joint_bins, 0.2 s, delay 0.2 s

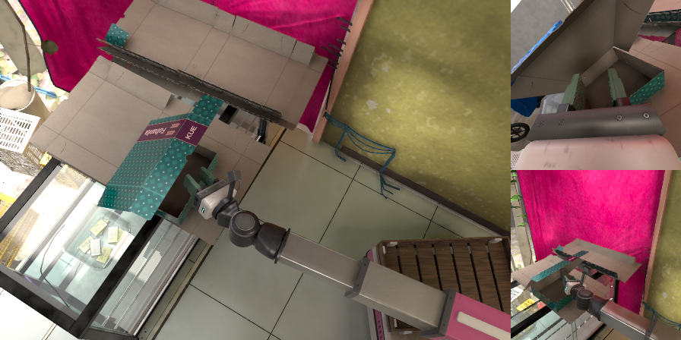R joints -64 90 175 161 101 25 103, 465 904 171, 77 64 -9, 56 -73 -39, 38. Camera 40 814 1241, 38 -5 -92, -4 -100 4

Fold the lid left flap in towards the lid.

115 130 136 136 135 159 142 103
